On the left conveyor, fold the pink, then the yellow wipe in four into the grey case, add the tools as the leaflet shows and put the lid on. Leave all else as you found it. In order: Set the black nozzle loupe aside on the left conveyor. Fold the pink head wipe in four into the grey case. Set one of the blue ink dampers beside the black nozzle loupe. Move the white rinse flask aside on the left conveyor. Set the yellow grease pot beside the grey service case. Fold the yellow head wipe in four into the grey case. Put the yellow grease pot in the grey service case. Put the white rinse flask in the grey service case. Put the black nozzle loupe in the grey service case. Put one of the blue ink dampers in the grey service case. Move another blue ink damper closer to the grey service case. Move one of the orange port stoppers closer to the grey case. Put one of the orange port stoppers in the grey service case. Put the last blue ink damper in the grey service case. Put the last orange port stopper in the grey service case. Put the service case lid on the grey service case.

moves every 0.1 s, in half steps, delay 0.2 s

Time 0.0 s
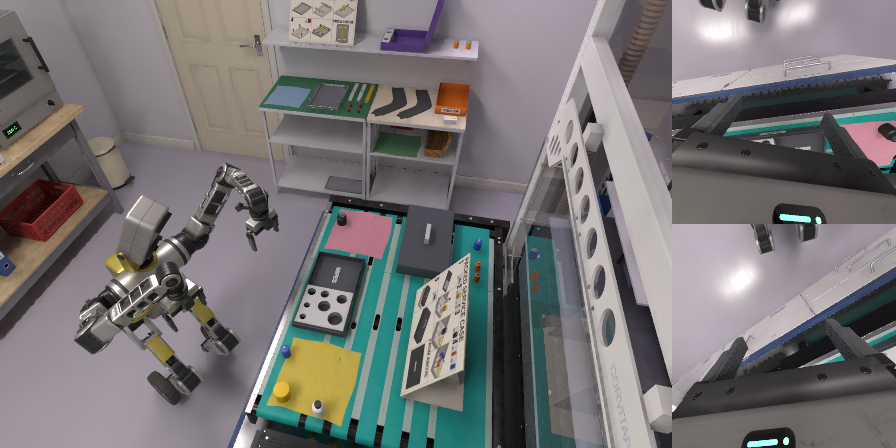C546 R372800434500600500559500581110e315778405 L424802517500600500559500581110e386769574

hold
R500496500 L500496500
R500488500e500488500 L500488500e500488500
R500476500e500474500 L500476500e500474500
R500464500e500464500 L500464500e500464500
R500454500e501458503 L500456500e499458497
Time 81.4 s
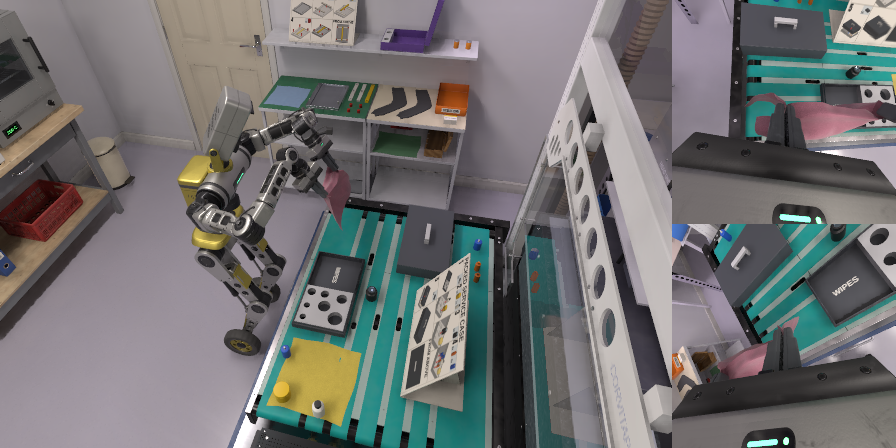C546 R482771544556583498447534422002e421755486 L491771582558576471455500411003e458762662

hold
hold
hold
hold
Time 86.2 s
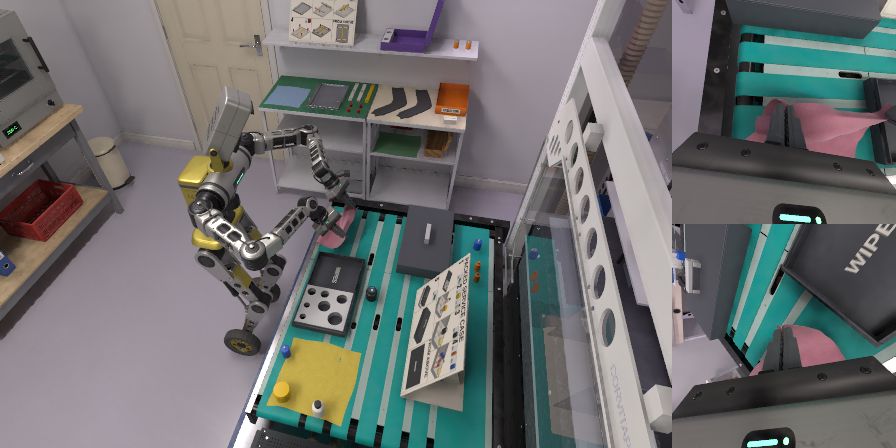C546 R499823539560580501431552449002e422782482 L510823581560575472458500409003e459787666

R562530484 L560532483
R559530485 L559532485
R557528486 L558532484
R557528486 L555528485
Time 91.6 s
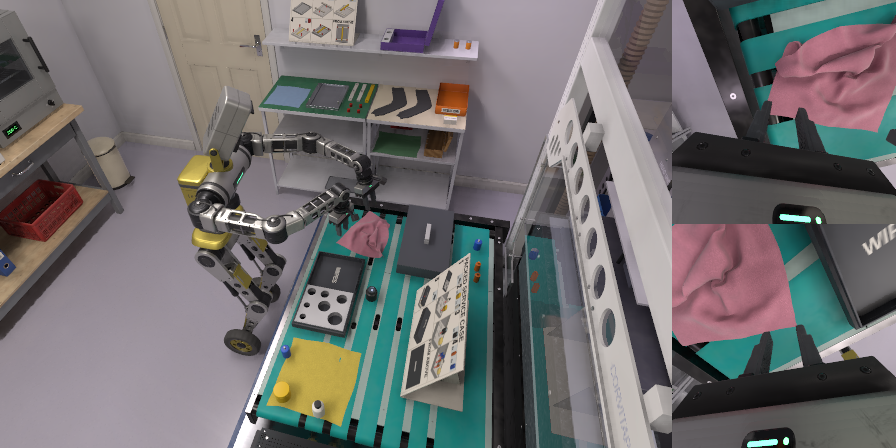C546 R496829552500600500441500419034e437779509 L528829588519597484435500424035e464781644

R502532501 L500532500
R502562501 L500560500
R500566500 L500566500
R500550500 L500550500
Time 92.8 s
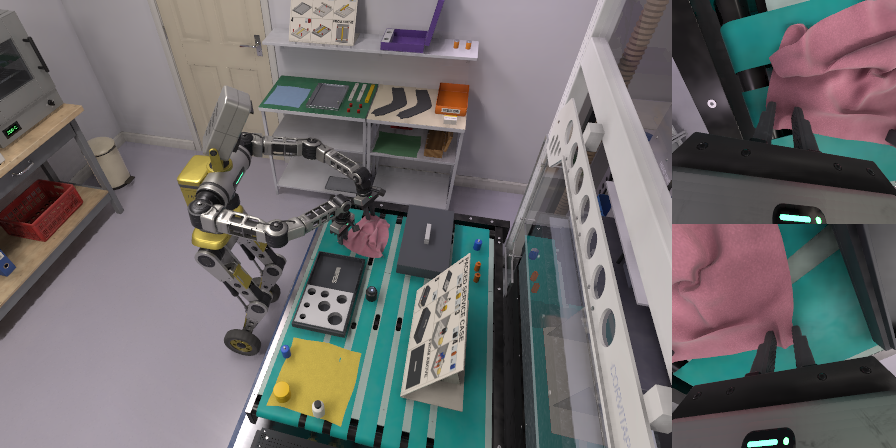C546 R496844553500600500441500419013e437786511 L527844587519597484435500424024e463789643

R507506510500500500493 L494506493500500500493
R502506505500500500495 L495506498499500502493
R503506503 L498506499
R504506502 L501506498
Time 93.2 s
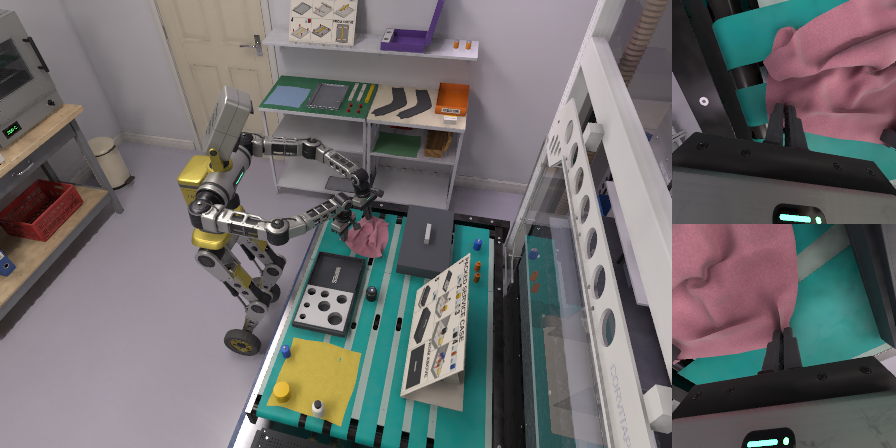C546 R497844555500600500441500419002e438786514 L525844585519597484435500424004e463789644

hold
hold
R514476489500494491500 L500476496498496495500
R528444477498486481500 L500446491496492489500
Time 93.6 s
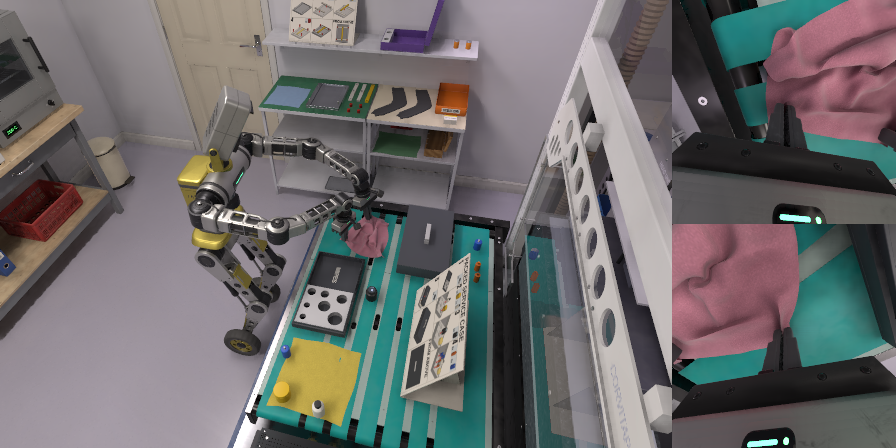C546 R498844555500600500441500419002e438786514 L525844585519597484435500424004e463789643

R536420470496482476500 L500422491493490486495
R537414471496480474500 L498414490491490485500
R540410470495478473500 L501412494492490483500
R540408470493478473500 L501410492490490482500
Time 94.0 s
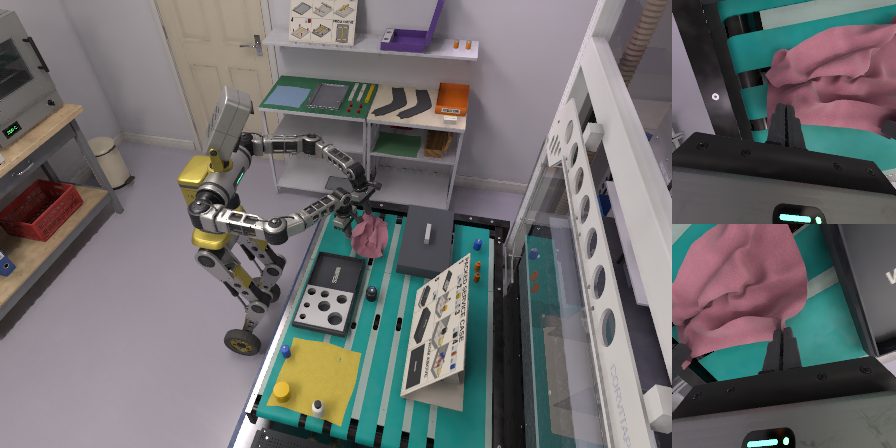C546 R503832550514599498450506414002e437781510 L525832583527594482440502420002e463785647

R536406474492478470500 L506406492490488484500
R533404480490480469500 L513404491490488484500
R531402485489480471500 L518402490488490483500
R527402488487480470500 L519404493488490483500
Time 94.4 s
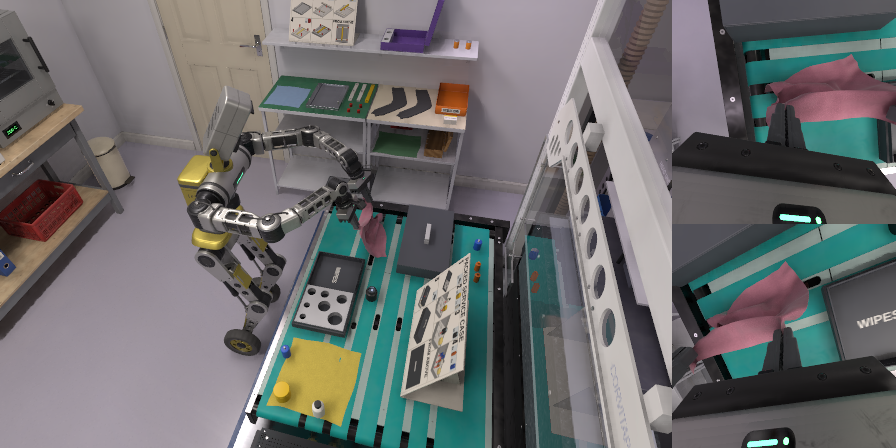C546 R512812544535594497466510406002e435772504 L526812582540589478447503415002e463777651

R526404490486480472500 L520404494488488483500
R527408488486480472500 L519406493488490483500
R527410488486482474500 L519410493490490484500
R526414490487484476500 L518416495491492485500
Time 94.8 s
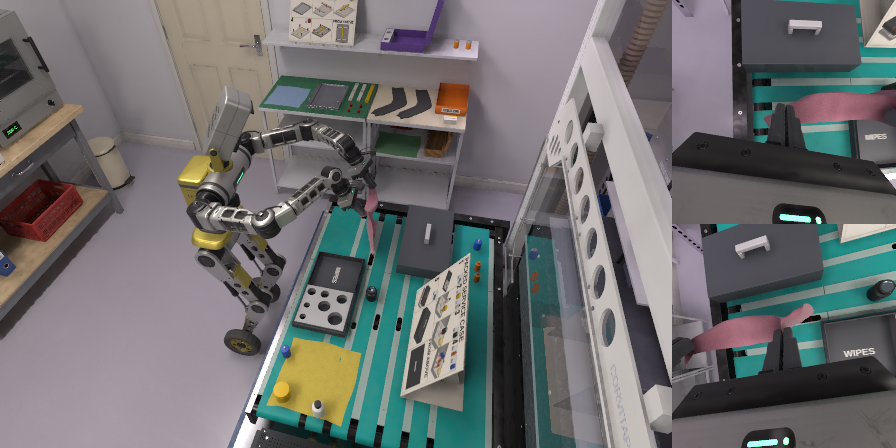C546 R518791542554584496483506402002e433763501 L530791580553581474454502411002e462770651

R526420492490490482500 L516420494493496490500
R521432492 L515430496
R512458497 L508458497498498499500
L503486499
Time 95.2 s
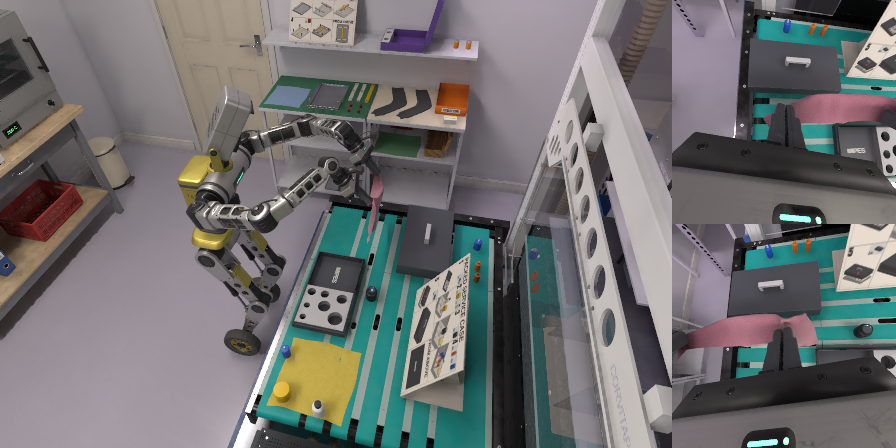C546 R523773540567574495493500400002e431756502 L534773579561574472458500409002e461762648

hold
hold
hold
hold
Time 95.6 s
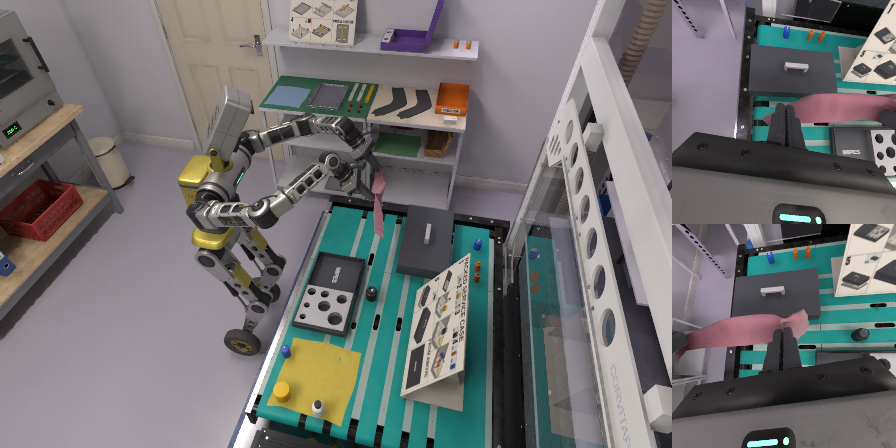C546 R524770539567574495492500400002e431754504 L534770579561574472459500409002e461759646

hold
hold
hold
hold
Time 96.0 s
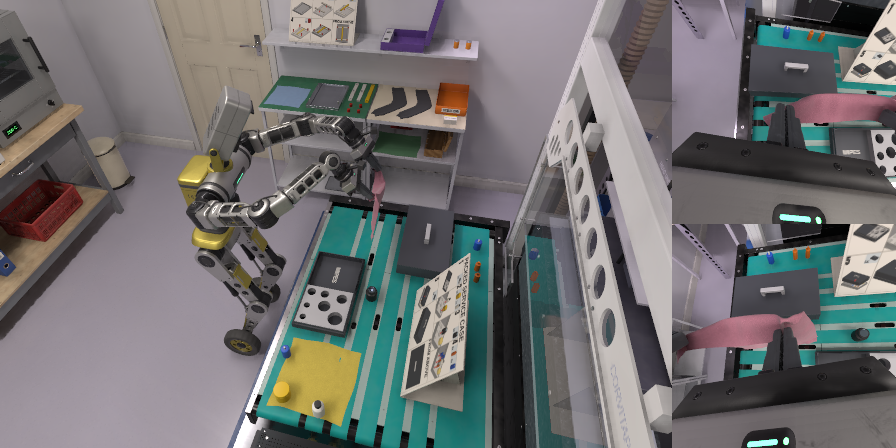C546 R524770539567574495492500400002e431754504 L534770579561574472459500409002e461759646

hold
hold
hold
hold
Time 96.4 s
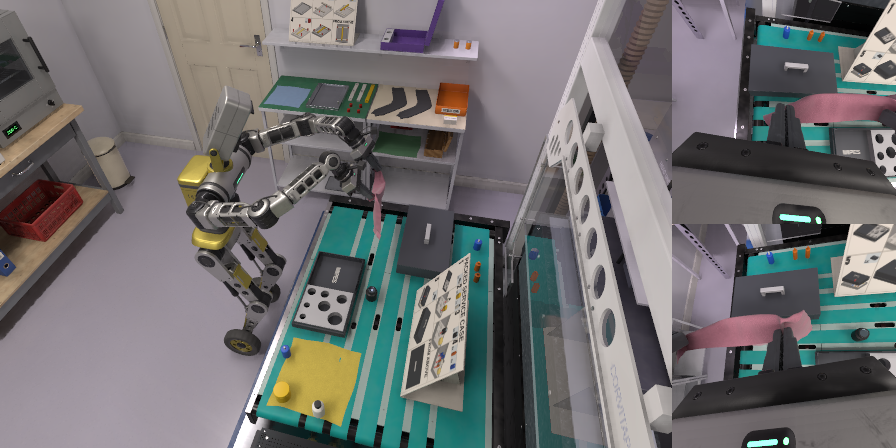C546 R524770539567574495492500400002e431754504 L534770579561574472459500409002e461759646

hold
hold
hold
hold
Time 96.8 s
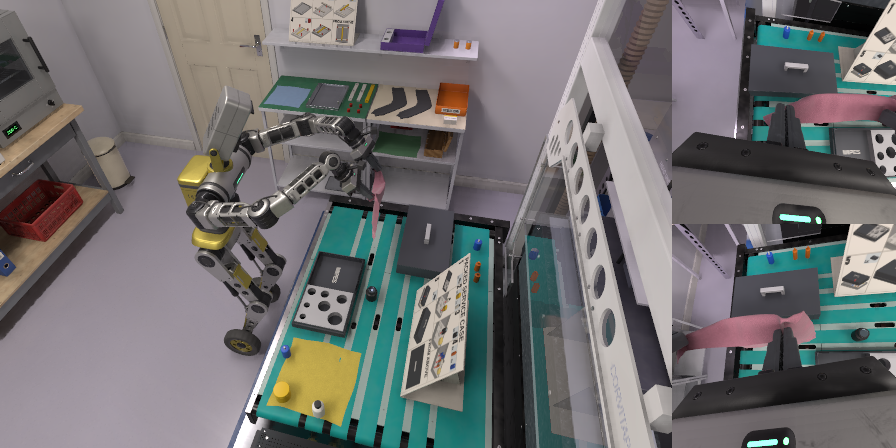C546 R524770539567574495492500400002e431754504 L534770579561574472459500409002e461759646

hold
hold
hold
hold
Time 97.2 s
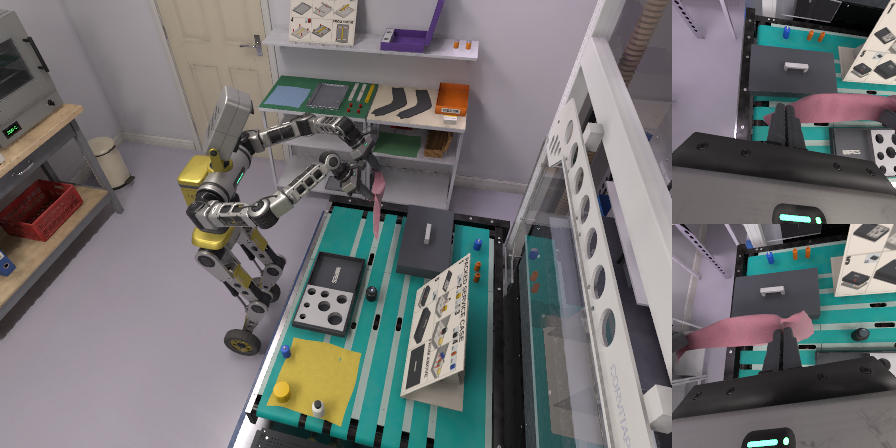C546 R524770539567574495492500400002e431754504 L534770579561574472459500409002e461759646

hold
hold
hold
hold
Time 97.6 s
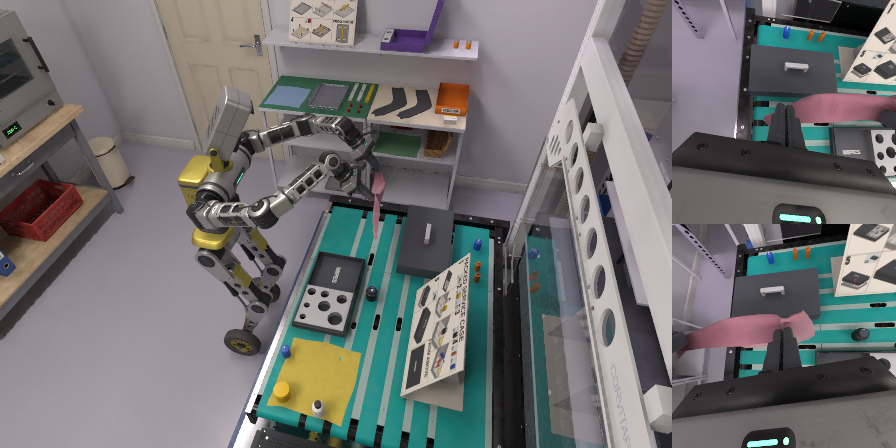C546 R524770539567574495492500400002e431754504 L534770579561574472459500409002e461759646

hold
hold
R476500504499500502500 L478500505502500501500
R453500512 L453500512503500503500
R440496517501500503500 L440498517
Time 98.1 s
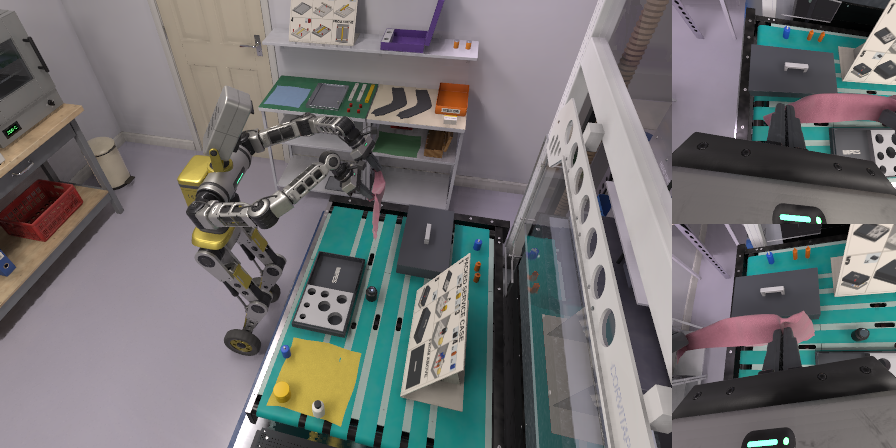C546 R524770539567574495492500400002e431754504 L534770579561574472459500409002e461759646

R440498517500500504500 L440498517500500504500
R438502516500500504500 L439502518502500505500
R437502518500500504500 L435502517502500505500
R434500519500500504500 L433500516502500505500
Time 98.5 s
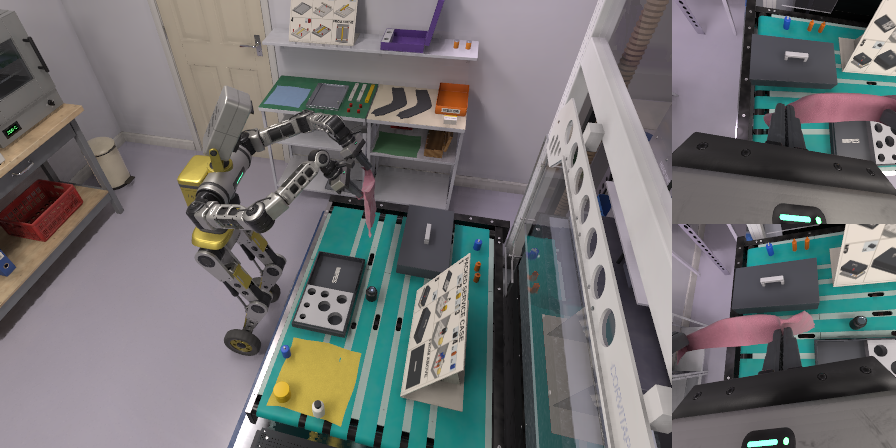C546 R513770542566575495492500400002e428753498 L523770582559576473459500409002e460760654

R432500520500500504500 L433500518502500505500
R430500519500500504500 L432500520502500505500e488490532
R430500519500498504500 L430500519502500505500
R427500520500498504500 L427500520504500506500
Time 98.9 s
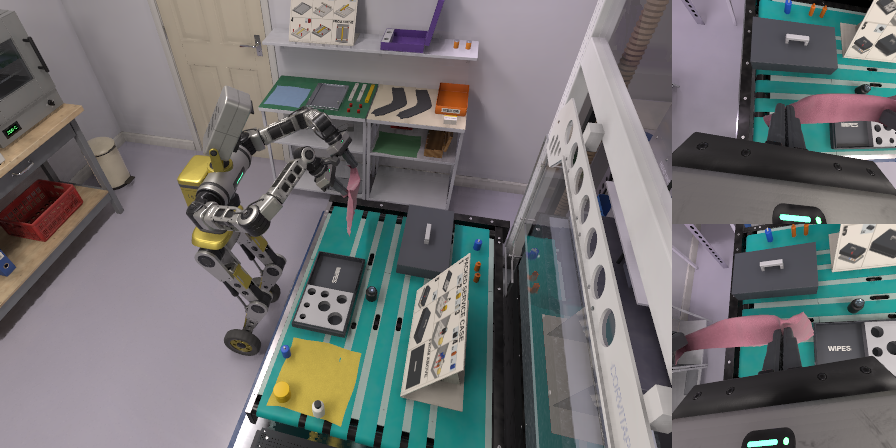C546 R499770546564577495492500400002e424752493 L509770585557578474459500409002e458760661

R427500520502500505500 L427502520504500506500
R427500520 L426500519502500505500
R425500521499500506500e486482496 L424500518502500505500
R423500520499500506500e486478498 L423500520504500506500
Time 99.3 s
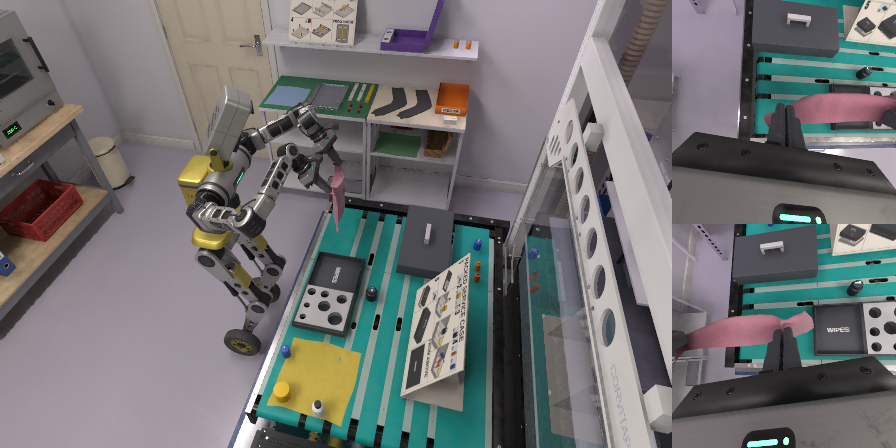C546 R483770550562578495493500400002e421750490 L493770589554580476459500409002e456758667

R422500522500500504500 L423500520503500508500
R422504522500500504500 L423502520e478474525
R425510521500500504500e485474504 L425508521502500505500e475470526
R437528518500500504500e482474501 L434528519502500505500e484490521
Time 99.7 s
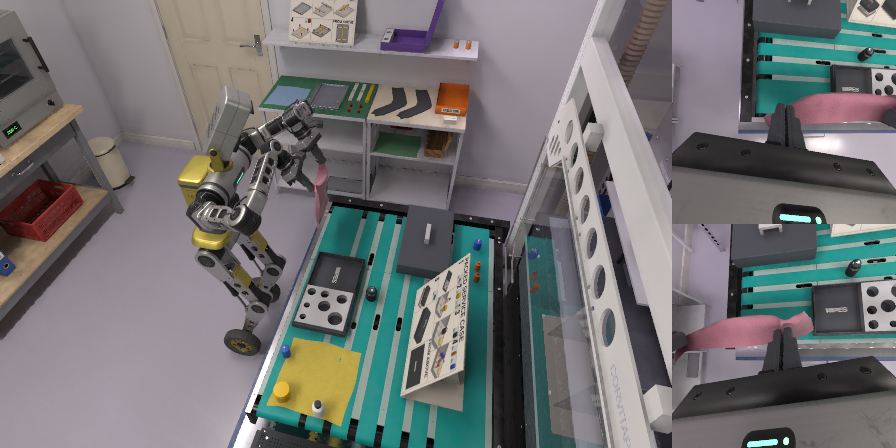C546 R467770554560580495492500400002e419746489 L477770594551583477459500409002e453756671

R455550512e493492497 L453552512502500505500e495512515
R485568504 L486570502
R515576496 L515574496
R540572490 L539568491
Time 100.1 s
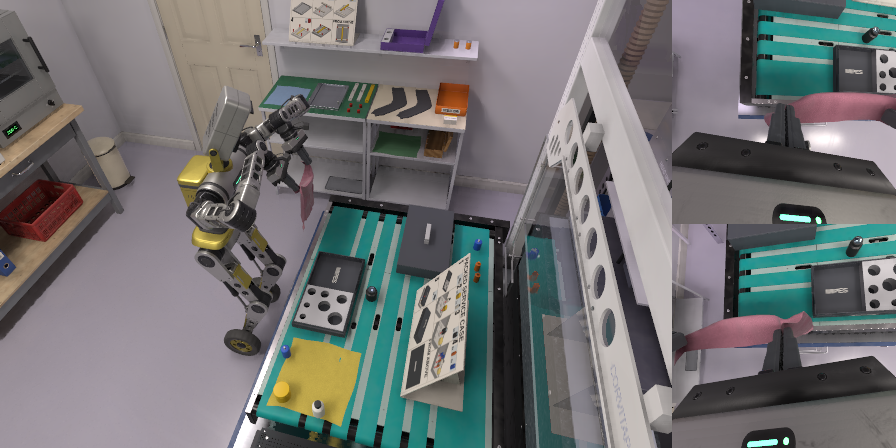C546 R453776558558581495492500400002e416742489 L463776597549584478459500409002e450754676

R552562486 L552562486
R559554485 L560556483
R563552482 L563552482
R565550483 L565550483
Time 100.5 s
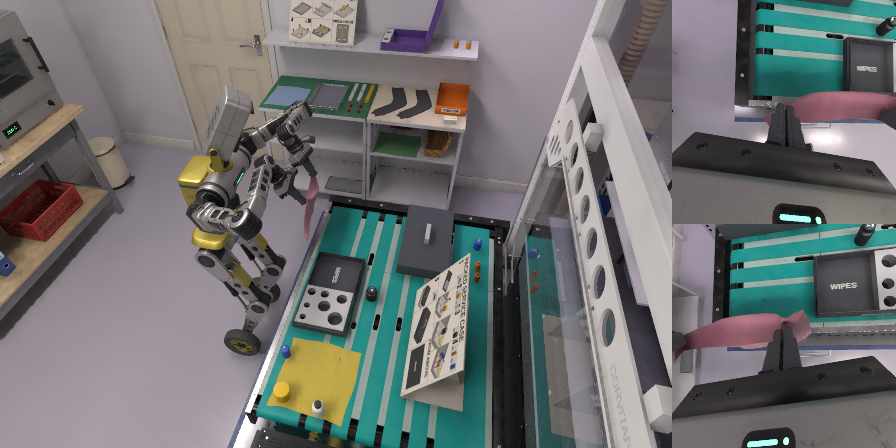C546 R460791556557582495492500400002e420751487 L470790596548585478459500409002e452762677

R565548483500500500500 L565550483
R565548483 L565548483
R563548482 L565548483
R563548482 L563548482
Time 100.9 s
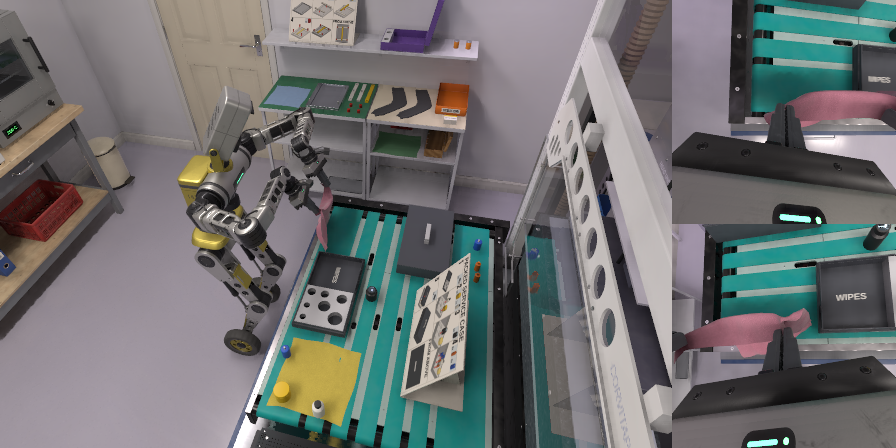C546 R473802553557582495492500400002e422759486 L483802592548585478459500409002e454769675

R562546484 L563548482
R562546484 L563544482
R562544484 L564544485
R562544484 L562542484
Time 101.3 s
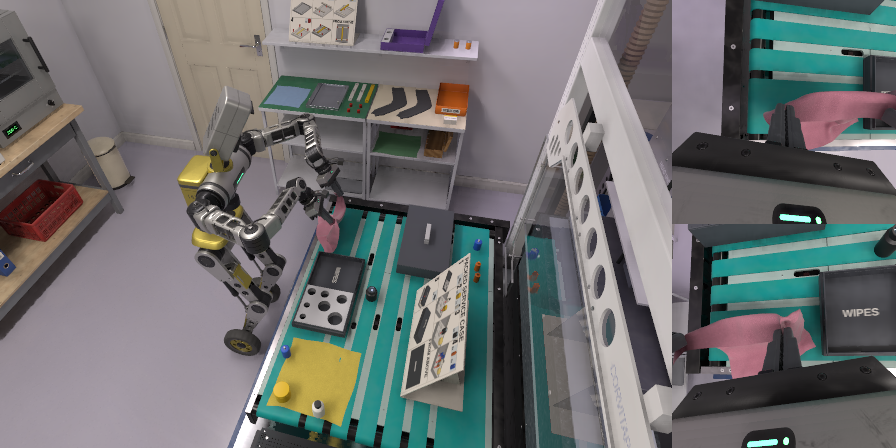C546 R487812549557582495492500400002e425766487 L497812588548585478459500409002e457775670

R562540484 L563540482
R559538485 L563538482
R560538483 L560538483
R559538485 L560536483
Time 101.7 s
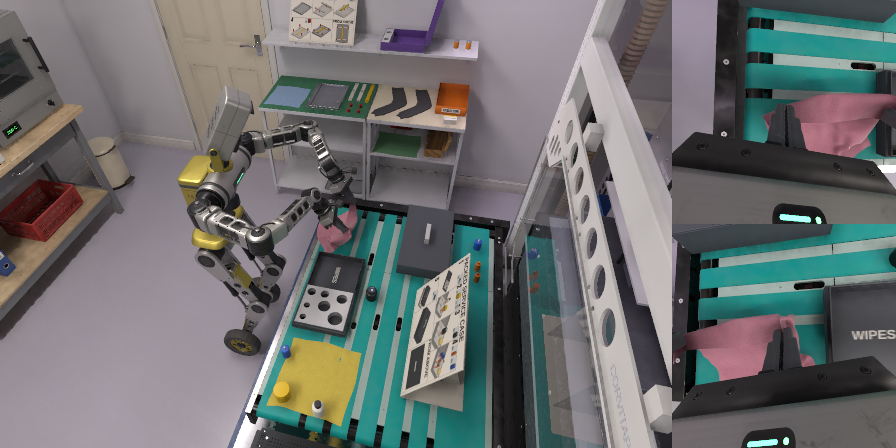C546 R500822546557582495492500400002e428772489 L511822585548585478459500409002e459780665

R559536485 L558534484
R557534486 L558532484
R554532487 L556532484
R554532487 L555532485
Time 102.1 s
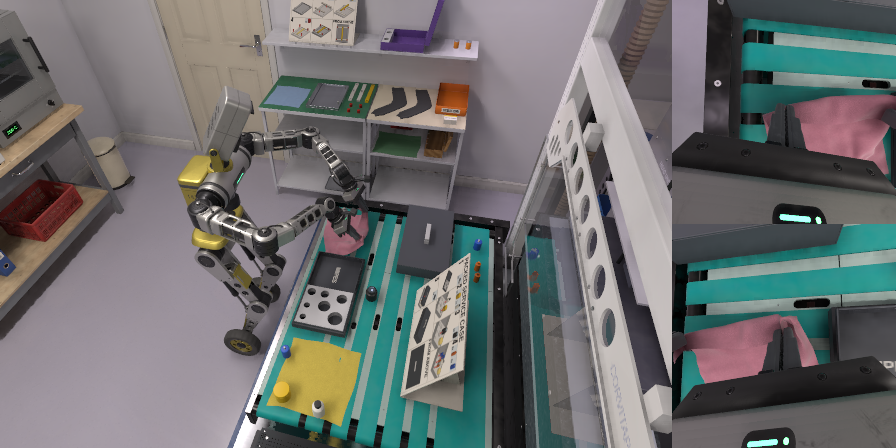C546 R513830542557582495492500400002e431778494 L523830582548585478459500409002e462784656

R554530487 L553530485
R551528488 L552526486
R545524488 L548522487
R527514493 L528514491
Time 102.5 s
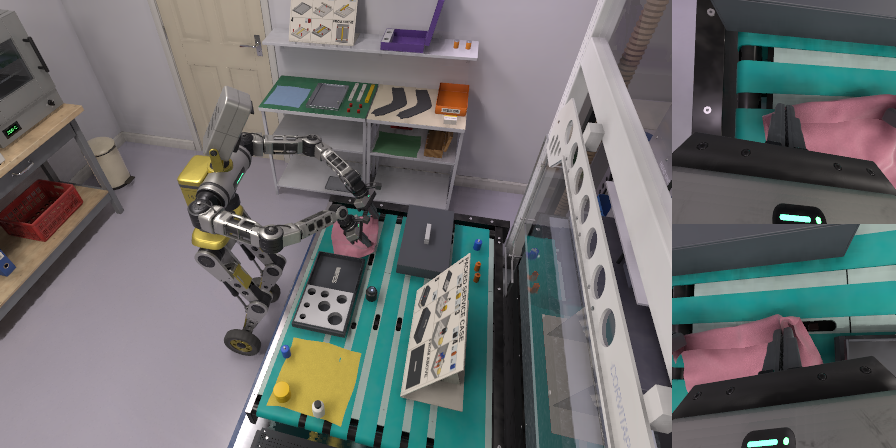C546 R525837539557582495492500400002e434783502 L535837579548585478459500409002e463788646

L509504495
hold
R500498500
hold
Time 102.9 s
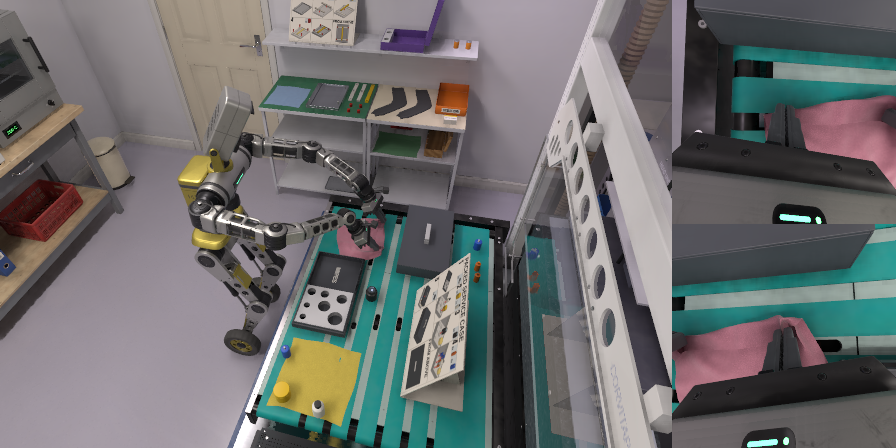C546 R532841538557582495492500400002e436786508 L542841577548585478459500409002e463789639

R500500500500500500528 L502500501500500500529
R504500500 L504500500
R507500499 L506500496
L505500498
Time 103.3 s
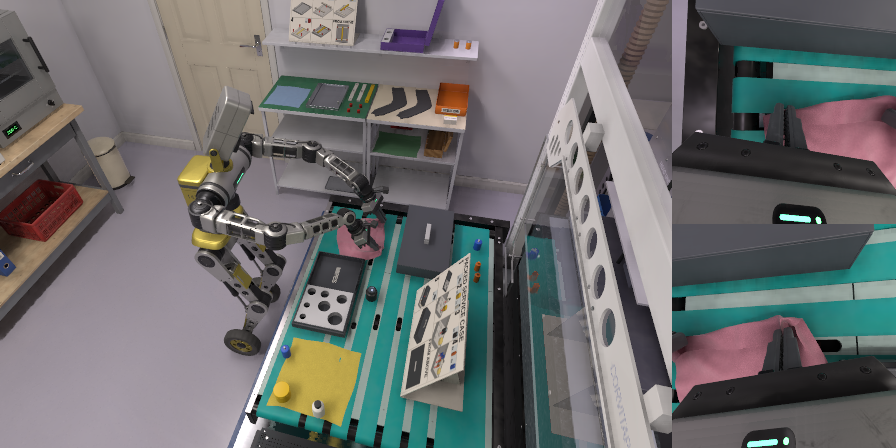C546 R532841538557582495492500400007e436786508 L542841577548585478459500409019e463789639

R503498499 L503496499
R505488498 L504486500
R507474499 L507476499
R510460498 L510460498
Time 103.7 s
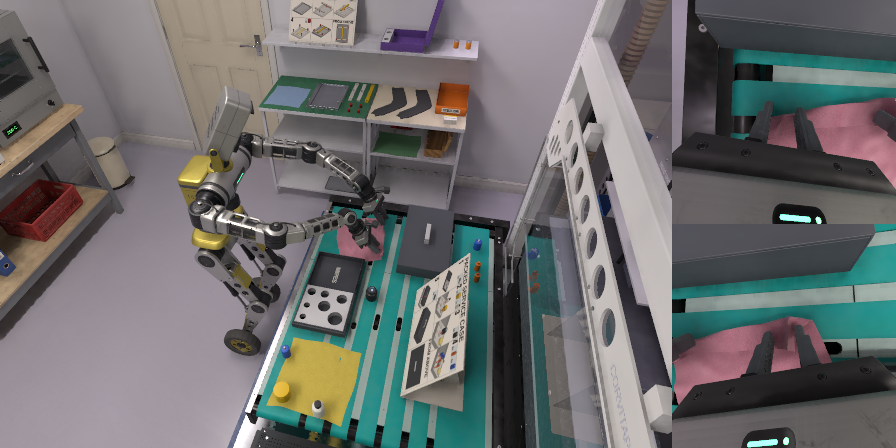C546 R533841537557582495492500400030e437786509 L543840577548585478459500409031e463789637

R506448496 L507448499502502501500
R481440498497496507500 L484440510505504502500
R450442499496492514506 L456442524508508506506
R422454502494488519500 L431454537511512509500
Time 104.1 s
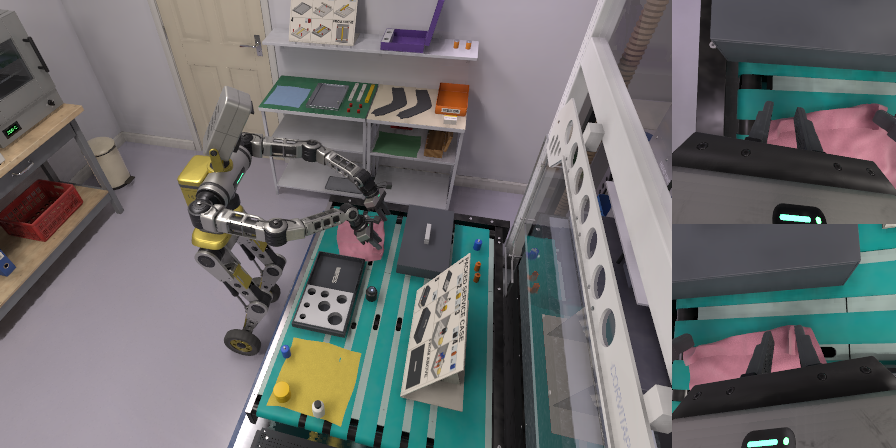C546 R534833537557582495492500400030e437782509 L544833576548585478458500409031e463785635

R404468503495486522500e474462442 L415468543514514513500
R397474504496484524500 L409476546516516514500
R404478505496484524500 L414478544514514513500
R439488503497490516500 L446488528508510510500
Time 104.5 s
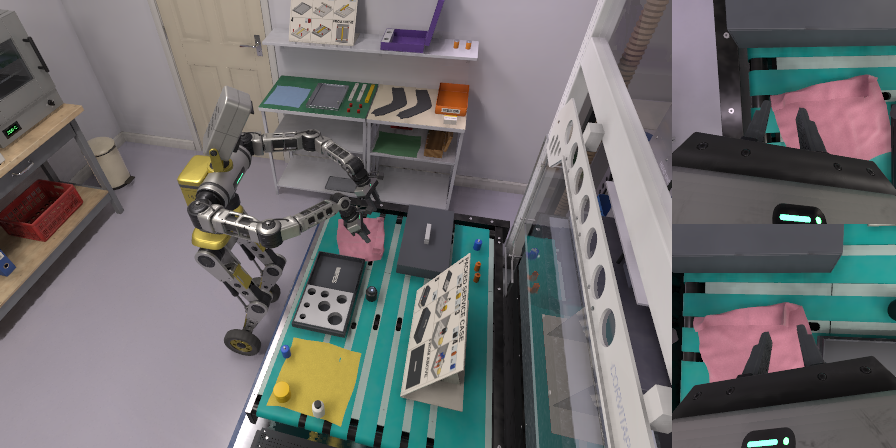C546 R519822537547588496501495400036e433774499 L531822583541589481451505413037e463779649

R478498501 L480496511
L497502501501500503500
L500502500
hold
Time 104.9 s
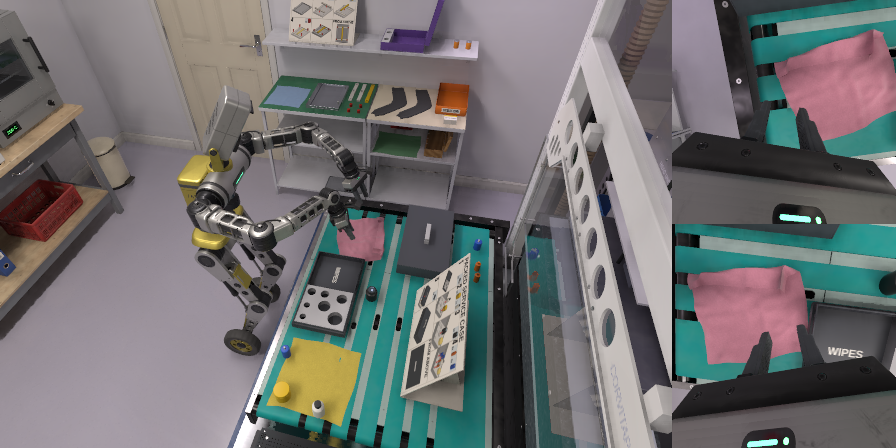C546 R506819538538593497509494401036e430771493 L519819589534593484444507417037e462777658

hold
hold
R494508499494474508494 L485508493505518504497
R487516499489448515500 L472516489510536507500
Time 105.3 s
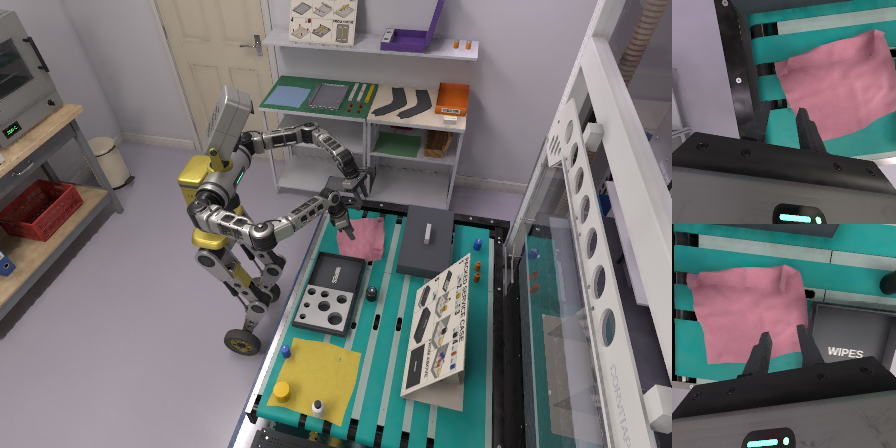C546 R506819538537593497508494401036e430771493 L519819589534593485445507417037e462777657

R486520498489436515500 L466520489512544508500
R486520498492436514500 L464520488509546509500
R486520498493436515500 L464520488509546509500
R487520499496434514500 L465520486507544508500
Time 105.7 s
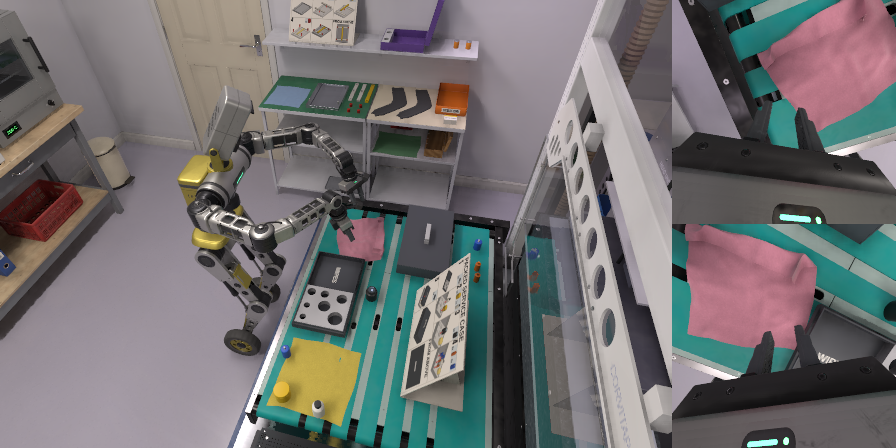C546 R504823538529596503544490411030e430772493 L514822587526595483425509434034e462778657

R487520501497434512500 L465520486505544509500
R485520500500434511500 L466520489505546509500
R485518500503434508500 L466518489503546508500
R486518498504432506500 L466518489501546507500
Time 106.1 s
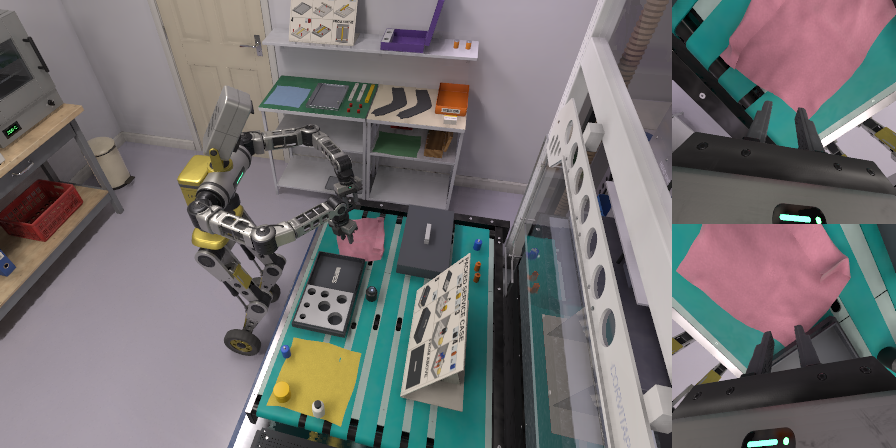C546 R501827537516598511581493442030e430775494 L506827584514597481407506463034e462780656

R487518499505432504500 L466518489501546507500
R487522501506438505500 L467522490499542506500
R492536499505462502500 L479534493498526504500
R498548499502486501500 L495548498
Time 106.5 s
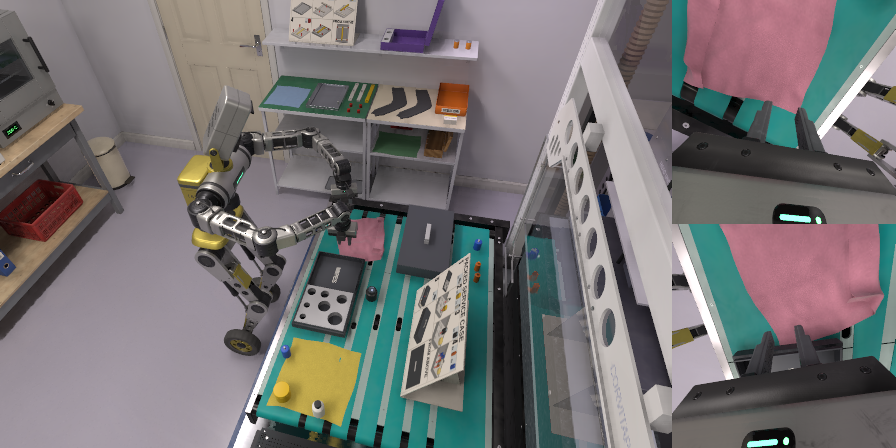C546 R498831537503598519599499488030e431778494 L498831582502598480400501497034e462782655

R501550498 L500550500
R500542500 L500544500
R500534500 L500534500
R500526500 L500526500
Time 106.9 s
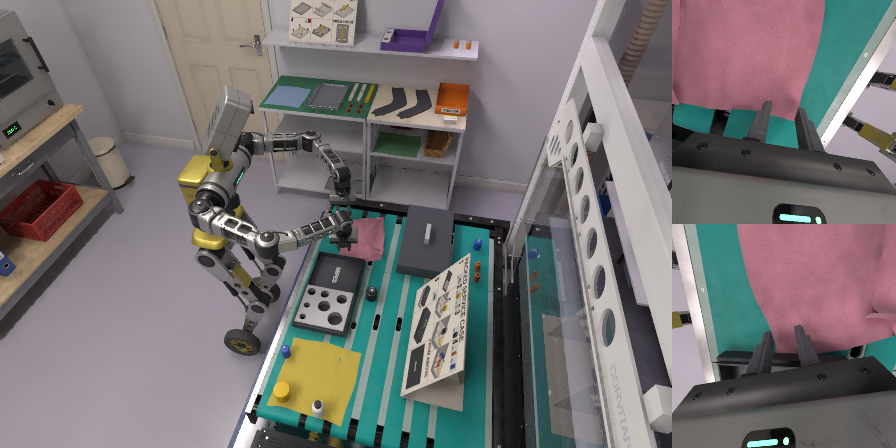C546 R497841537500598521600500500030e431783496 L497840581499598479400500504034e462787655

R499514502 L501514498
R499508502500500500490 L501508498502500501490
R500508500 L500508500
R502508496500500500490 L501508503500500500490
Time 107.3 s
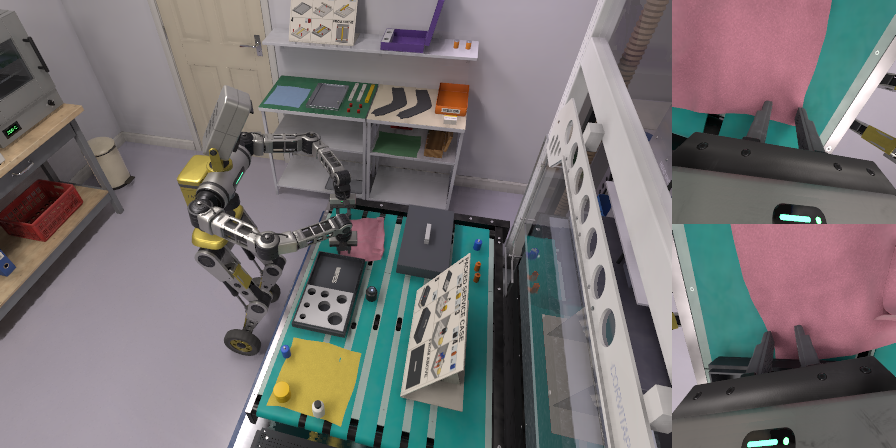C546 R497844537501598521600500499029e431786496 L497844581500598479400500504029e461789655

R501508498500500500490 L501506503500500500490
R500508500500500500494 L500508500500500500493
R501508498499500502494 L500508500502500501493
L501508503502500501495
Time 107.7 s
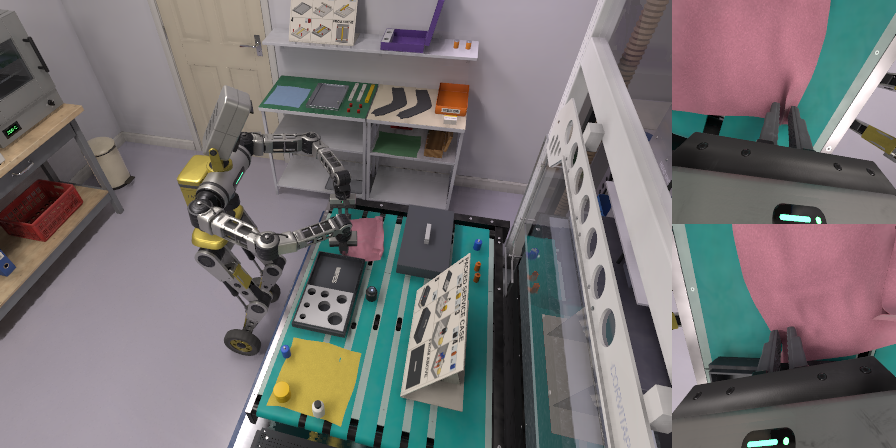C546 R497844537501598521600500500011e431786496 L497844581500598479400501505004e461789655

L500508500
R500508500
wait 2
R512480503499504493500 L517480501498502495500
R522452505496506485500 L535452505495504487500
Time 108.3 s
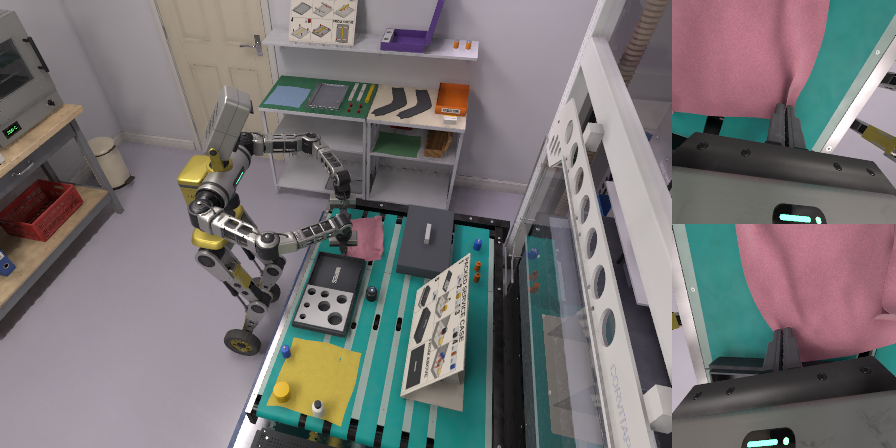C546 R497844537500598521600500500002e431786496 L497844581500598479400501505002e461789655

R529428509496508480500 L545428507494506480500
R529424509497508479500 L544422509495506478500
R532420508496508476500 L549420507495508478500
R534418507496508476500 L554418507495508478500
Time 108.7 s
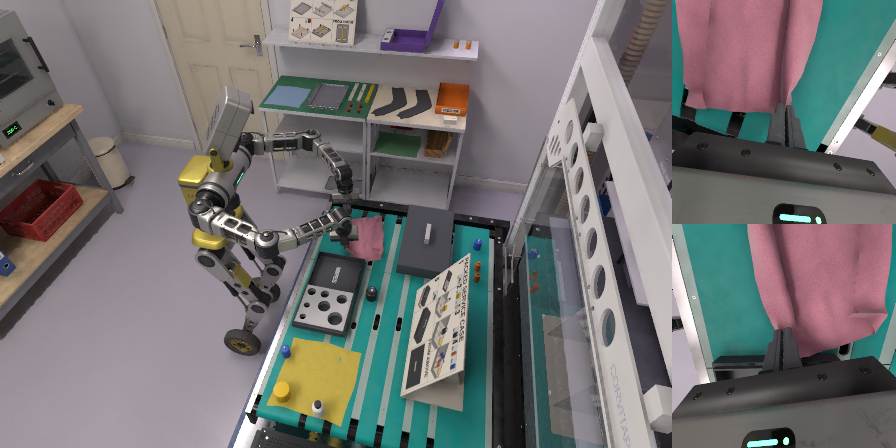C546 R501835538510598519600491496002e431781495 L503835582507597477401509507002e462785656

R537416506497508477500 L555416505496506476500
R541416506497508477500 L556416503496506474500
R545418503496510476500 L557418500496508474500
R546418501496510474500 L558418498498508475500
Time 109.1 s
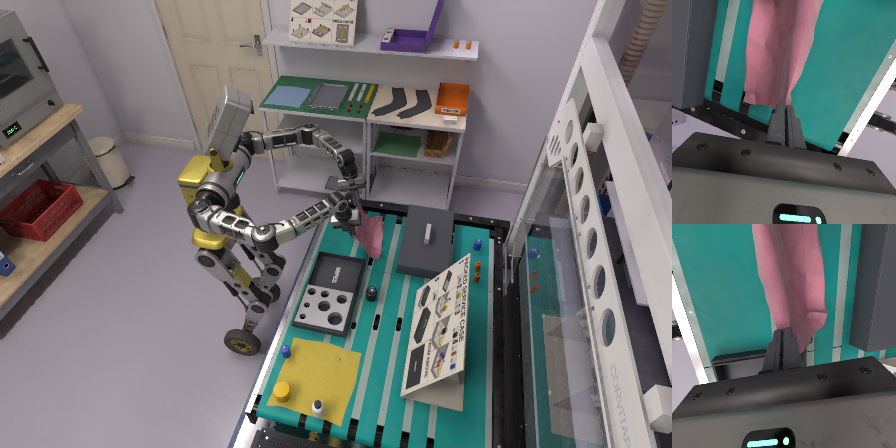C546 R508818540527595515596474491002e431773495 L514818583522594472404526512002e462778657

R547420499496508474500 L557420495498506475500
R547420499498506475500 L557420495496506476500
R546424501497508477500 L554424498497506477500
R544428500497508477500 L551428499497506477500
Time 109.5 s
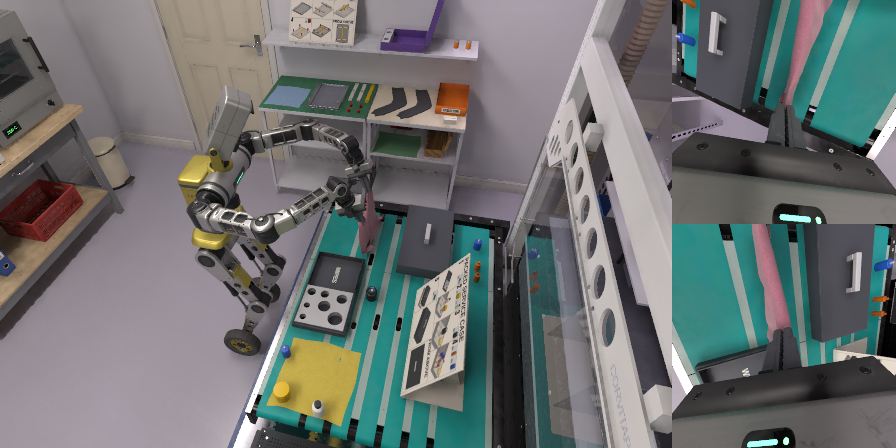C546 R518800540545589510589456485002e432765498 L526800583537588469411543516002e462771654

R539434500498506479500 L547432497499506478500
R534442498499506482500 L543440497500504480500
R522464501499504488500 L526466496499502488500
L509488500
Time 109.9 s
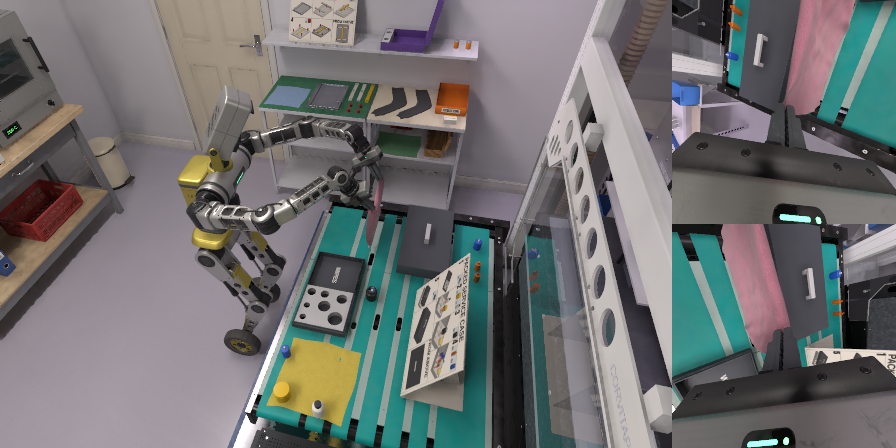C546 R527785540559580506580442482002e433760504 L537784583549580466421558519002e462765649

R502498501501500498500
hold
hold
L500502500
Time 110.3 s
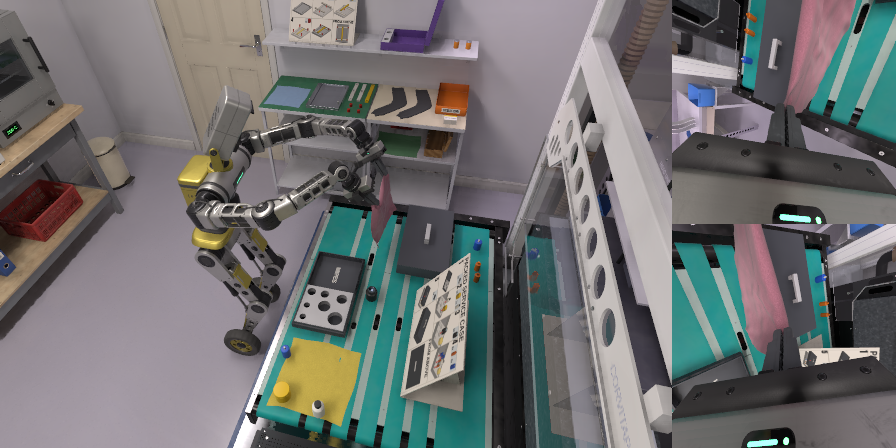C546 R530780540564577505576438480002e433758506 L541780582553577465424562520002e462763647

hold
L500502500
hold
hold
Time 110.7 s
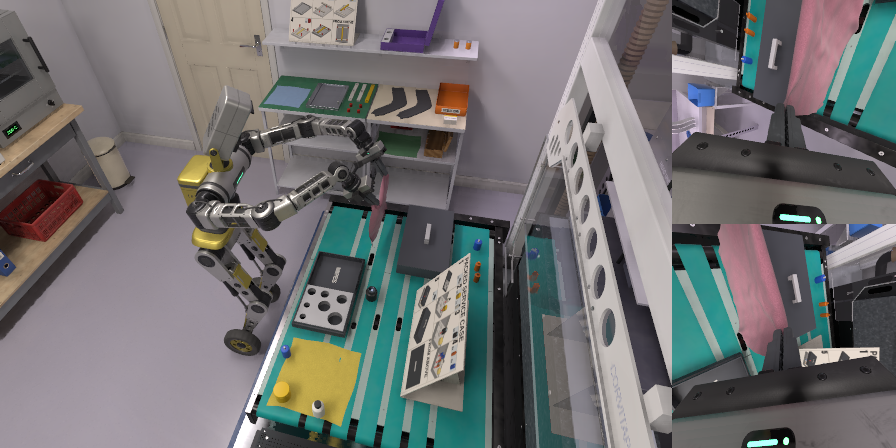C546 R530780540564577505576438480002e433758506 L541780582553577465424562520002e462763647

hold
hold
hold
hold
